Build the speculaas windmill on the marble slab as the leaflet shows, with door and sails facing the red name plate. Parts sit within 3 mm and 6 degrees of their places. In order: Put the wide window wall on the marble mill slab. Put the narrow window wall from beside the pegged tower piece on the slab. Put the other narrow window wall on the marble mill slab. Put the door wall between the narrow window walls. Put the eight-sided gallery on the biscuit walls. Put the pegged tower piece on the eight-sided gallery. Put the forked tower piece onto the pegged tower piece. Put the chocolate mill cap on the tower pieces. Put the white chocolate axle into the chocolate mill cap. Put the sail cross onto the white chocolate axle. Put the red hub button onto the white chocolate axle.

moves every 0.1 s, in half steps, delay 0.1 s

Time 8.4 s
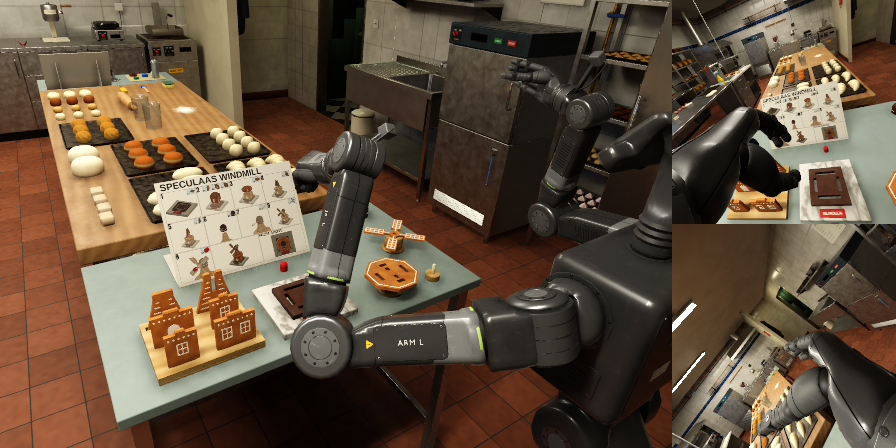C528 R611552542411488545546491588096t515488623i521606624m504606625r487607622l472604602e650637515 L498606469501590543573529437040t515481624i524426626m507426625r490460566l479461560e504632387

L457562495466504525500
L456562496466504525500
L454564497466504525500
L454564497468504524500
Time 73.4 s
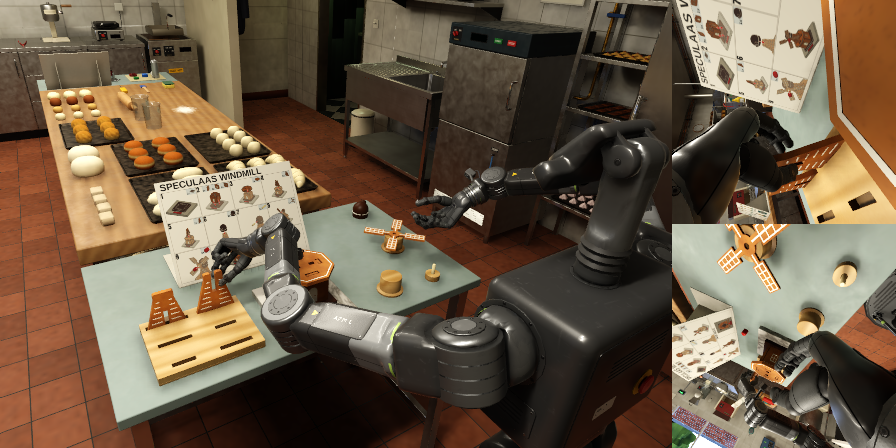C528 R566647537402488483488599500022t515528624i524565626m506565626r490540566l478539559e676604498 L436679493441573464552500415020t515472624i523437626m507437626r490460566l479461559e490641412

Lt500496500i500506500m500506500
Lt500496500i500506499m500506499
Lt500495500i500506499m500506499
Lt500495500i500506500m500506500
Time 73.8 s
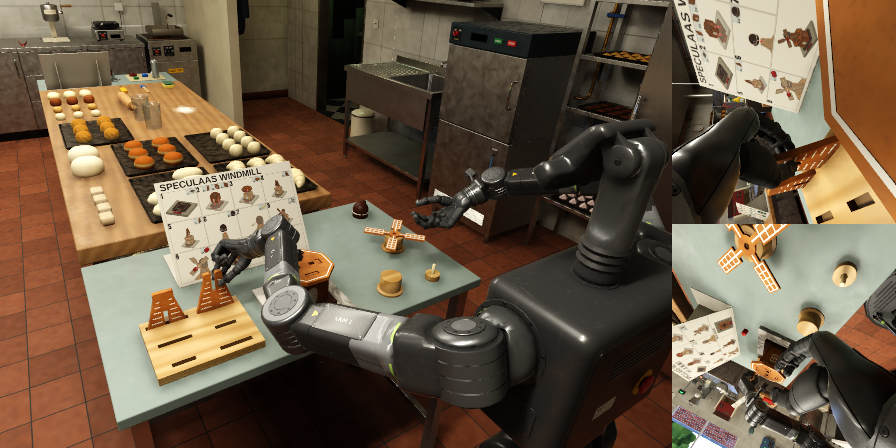C528 R566647537402488483488599500022t515528624i524565626m506565626r490540566l478539559e676604498 L436679493441573464552500415009t515468625i524444625m507444626r490460566l479461559e490642412

Lt500498500i500501500m499501500
Lt501493498i499502499m499502498r500500499l500499499
Lt501487496i499503498m499504497r500500497l500500498
Lt501486495i499505497m500506496l501500497
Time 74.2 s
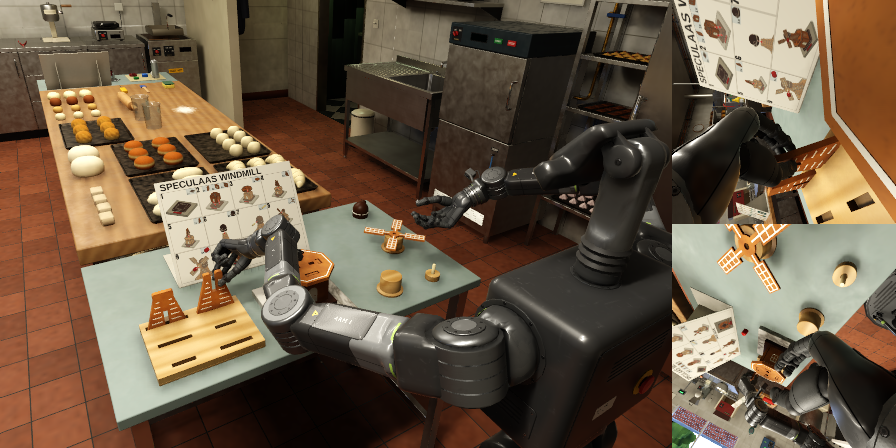C528 R566647537402488483488599500022t515528624i524565626m506565626r490540566l478539559e676604498 L436679493441573464552500415007t515468625i524445626m506445626r490460566l479461559e490642412

Lr500500497l501499497
R512498497t500495500i500505500m500505500 L501486497t501487496i498508498m499508497r500500497l501499497
R535500495t500490500i500511500m500511500 L502464499i498508498r500500497e495478503
R564500490t500485500i500515500m500515500 L510438505r500500497l500500498
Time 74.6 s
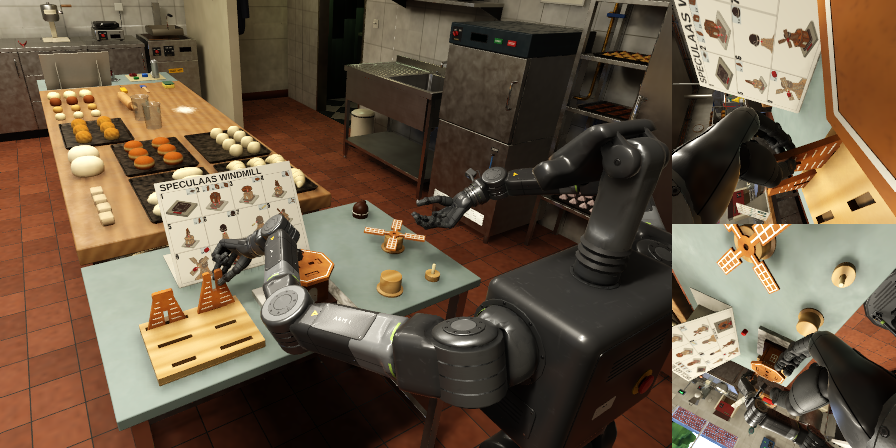C528 R567647537402488483488599500023t515528624i524566626m506566626r490540566l478539559e676604498 L436679493442573464552500415005t515466624i524445625m507445625r490460562l479460556e490642412

R589502481t500482500i500517500m500517500e575522469 L525416515
R604506470t500481500i500518500m500518500 L545410524t502485495r500499497l500500498
R607510461t500482500i500517500m500517500 L561408531
R602510457500500496500i500512499e589528439 L573418533499500498500
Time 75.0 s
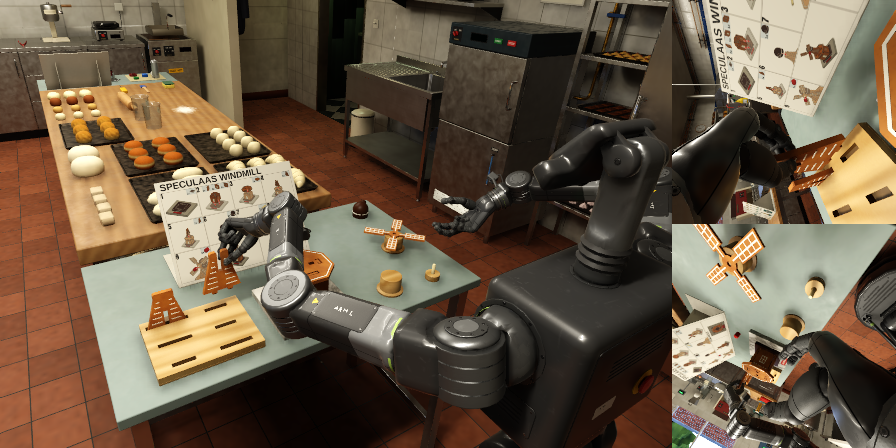C528 R585648533402488483488599500068t515505625i524589626m507589626r490540566l478539559e690607492 L441663496441573464552500415005t515466624i524446626m506446626r490460559l479460553e490635414

R600510454499500491500e585534435 L581426530r500499498l500499499
R600508454499502482500e580536431 L591434527
R600508454499504475500 L598444523
R602510457498506466500 L605454519t501486496r499499499l500499499
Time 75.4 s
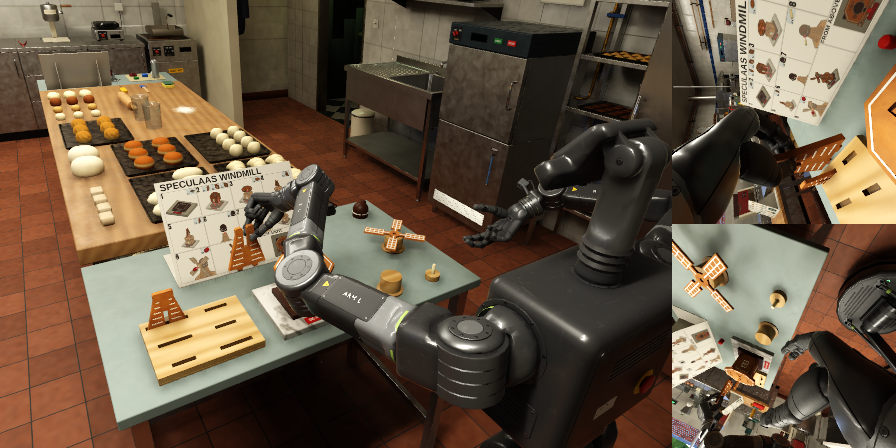C528 R605651525401496485496600499086t515496625i524598625m507597626r490540566l478539559e707613479 L458649503442573464552499415005t515466624i524446626m506446626r490459557l478459552e494629421

R602510464498506462500 L609466514500500500500
R594510474499508463500 L610478508
R582510481498506466500 L611494506e535500528
R562508486498504473500 L596508501
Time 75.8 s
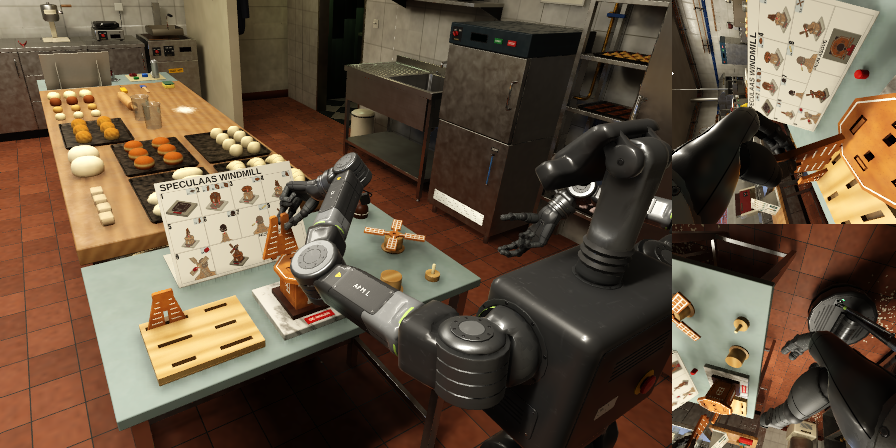C528 R622654519402516489517599498086t515496625i524598625m507597626r490540566l478539559e717619466 L477644505442573464552500415005t515466625i524446626m506446626r490458556l478458551e501627428

R544504492498504478500 L573520498
R525500494499502487500 L544520495
R510498497 L519512496
hold
